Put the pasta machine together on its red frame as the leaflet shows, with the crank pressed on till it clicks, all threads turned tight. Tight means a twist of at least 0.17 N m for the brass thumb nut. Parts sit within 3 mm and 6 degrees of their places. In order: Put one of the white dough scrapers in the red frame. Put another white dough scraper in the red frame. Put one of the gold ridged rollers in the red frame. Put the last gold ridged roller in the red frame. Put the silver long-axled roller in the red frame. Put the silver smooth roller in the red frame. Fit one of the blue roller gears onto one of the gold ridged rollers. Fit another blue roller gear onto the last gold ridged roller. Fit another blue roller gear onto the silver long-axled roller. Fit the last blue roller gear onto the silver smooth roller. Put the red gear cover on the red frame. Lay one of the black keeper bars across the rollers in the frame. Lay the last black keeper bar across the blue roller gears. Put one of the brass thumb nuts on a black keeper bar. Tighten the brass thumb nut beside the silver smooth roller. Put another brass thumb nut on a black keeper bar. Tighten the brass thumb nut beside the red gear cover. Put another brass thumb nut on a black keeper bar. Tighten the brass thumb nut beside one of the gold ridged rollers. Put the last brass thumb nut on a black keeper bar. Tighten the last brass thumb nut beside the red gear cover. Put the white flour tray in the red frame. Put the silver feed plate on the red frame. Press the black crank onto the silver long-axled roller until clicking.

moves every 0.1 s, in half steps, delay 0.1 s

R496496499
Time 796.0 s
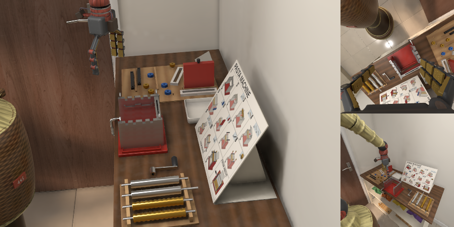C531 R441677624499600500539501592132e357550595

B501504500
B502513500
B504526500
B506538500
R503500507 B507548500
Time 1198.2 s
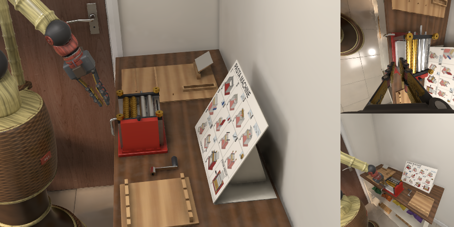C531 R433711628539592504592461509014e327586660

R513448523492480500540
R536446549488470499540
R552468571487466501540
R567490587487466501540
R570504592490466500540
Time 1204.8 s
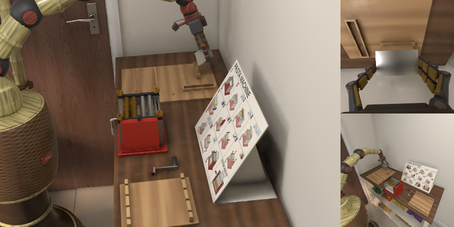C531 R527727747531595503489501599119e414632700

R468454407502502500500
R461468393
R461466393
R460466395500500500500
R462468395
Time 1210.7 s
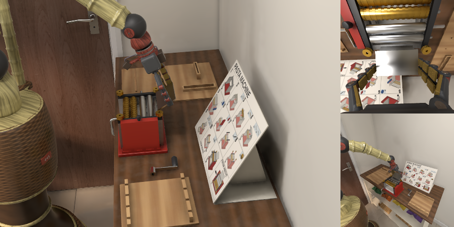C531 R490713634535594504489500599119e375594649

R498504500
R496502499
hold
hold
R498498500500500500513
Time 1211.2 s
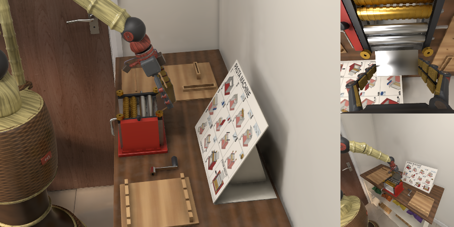C531 R490715634536593504489500599119e376595649

hold
hold
hold
R496496499
hold
R494492499
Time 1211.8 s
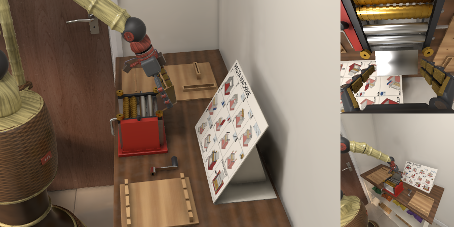C531 R490715634536593504489500599132e376595649

R488476497
R482454496
R478436497
R478432497
R486446499
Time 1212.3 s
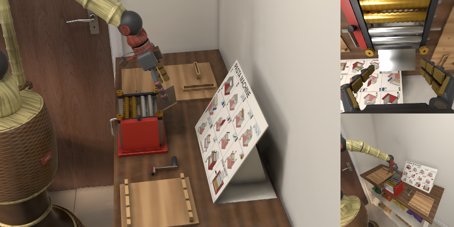C531 R488709634536593504489500599132e370592650

R494464499
R498482500
R498490498
hold
hold
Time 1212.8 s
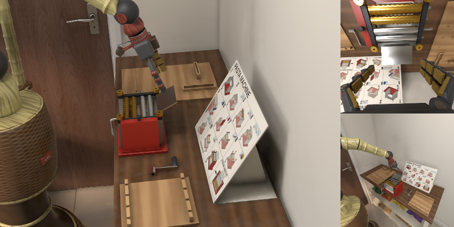C531 R486699634536593504489500599132e367589650

R494500472499500504460
R492504443500500508460
R493508414501500513460
R490512399501500515500
R489512393499500514500
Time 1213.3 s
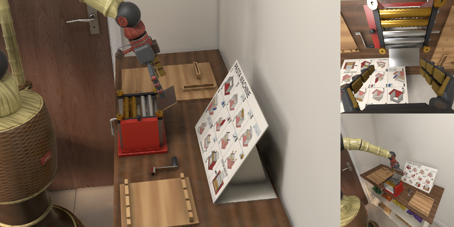C531 R485701624531595504489499599132e370591647

R489510395497500514460
R488510397497502514460
R489514395497502514460
R488526397498500516460
R491536404498500516460
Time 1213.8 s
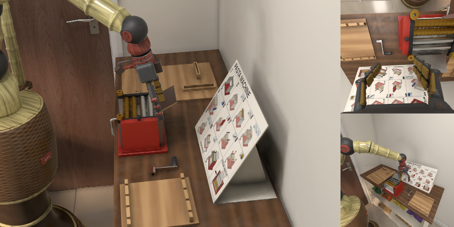C531 R483704599520598504489498599099e380597635

R491558420498502518460
R492576443498502518460
R494592470498500516463
R498596491497500514500
R498584502498500510500
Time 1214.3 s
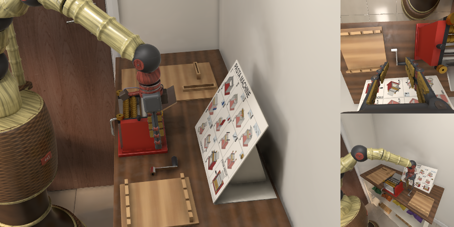C531 R481721578503600505490496599049e394609622

R497562503499500506500
R498534502
R498516502
R496504501
hold
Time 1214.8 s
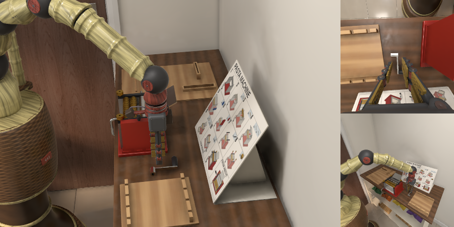C531 R481736579498600504490496599030e400617620

R498498500
hold
hold
hold
R498496502
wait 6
R498516502
R497536503500498500500
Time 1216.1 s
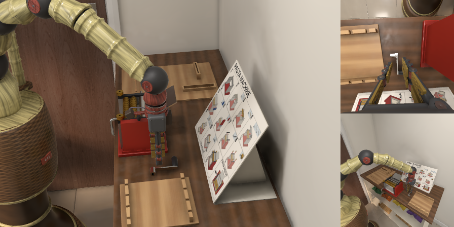C531 R481737579498600504490496599030e400617620

R497544503
R498534502
R498520502
R496512501
hold
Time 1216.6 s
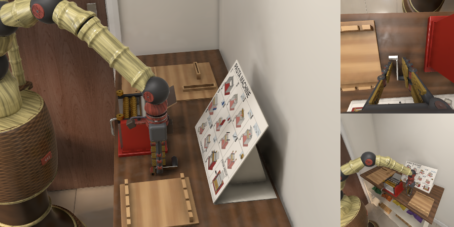C531 R481746579497600504489496599030e402621619

hold
hold
R498496502500500500470
hold
hold
hold
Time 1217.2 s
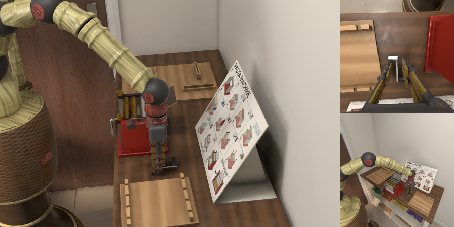C531 R481747580497600504489496599030e402621619

hold
hold
hold
hold
hold
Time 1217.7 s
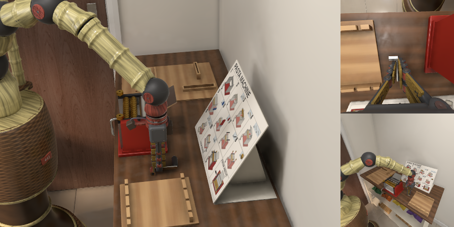C531 R481746580497600504489496599005e402621619

hold
hold
hold
R498492500
R498470500
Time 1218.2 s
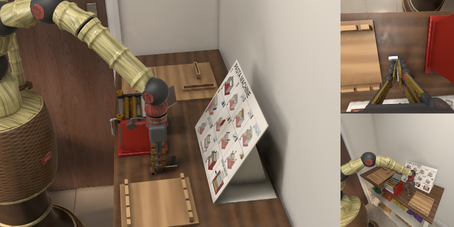C531 R481747580497600504489496599004e402621619

R498442500
R498410500
R496392501
R495382503
R495384511500500500500
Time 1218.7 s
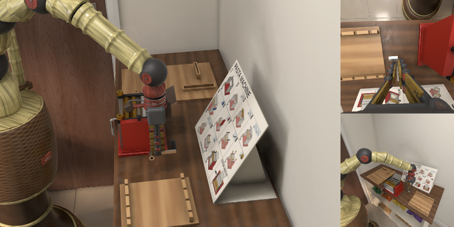C531 R481728580498600503489496599004e398614621

R494394534
R490410561498500500500
R486434589
R485456605
R483476613
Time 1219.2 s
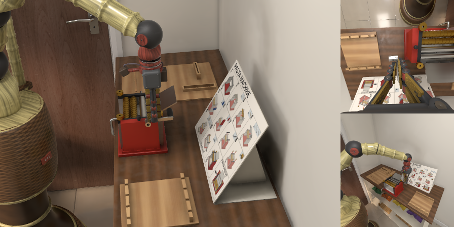C531 R479706594499600502489498599004e389601631

R485486613
R483490613
R483490613500500500500
R480490614
R482490615
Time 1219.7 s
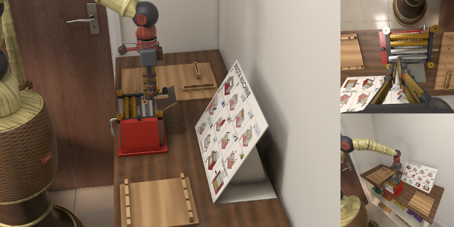C531 R475703623498600500489499599004e381594645

R483492613
R483492613
R483492613
R482492615502502498500
R483500613
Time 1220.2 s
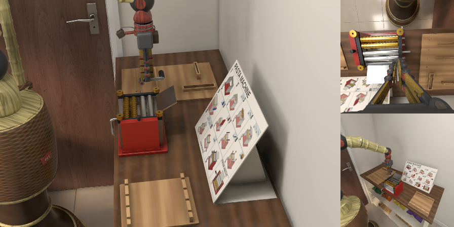C531 R471701653499600500490500599004e374590656

R482512609500500498500
R487544585
R491572557
R495584521
R498572498
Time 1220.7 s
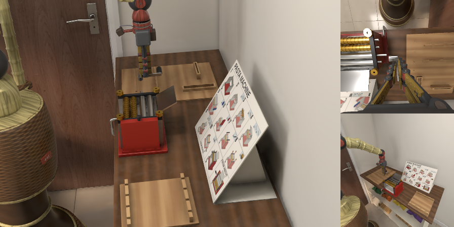C531 R468712675499600499490501599004e375591664

R499544487
R498520489
R497504493
hold
hold
